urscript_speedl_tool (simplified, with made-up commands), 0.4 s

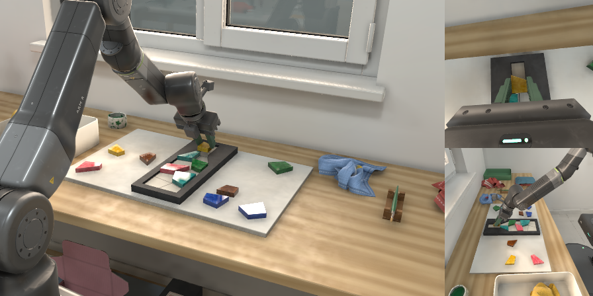R -30 544 1266, 24 84 49, 90 0 -43, 31. Base. Camera 605, 1 41 91, 100 -3 0

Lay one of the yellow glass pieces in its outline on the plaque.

speedl(in_tool([-0.015, -0.002, 0.023, 0.01, 0.00, -0.02]), a=5)
rq_move(255)
set_base([0.000, 0.000, 0.000])
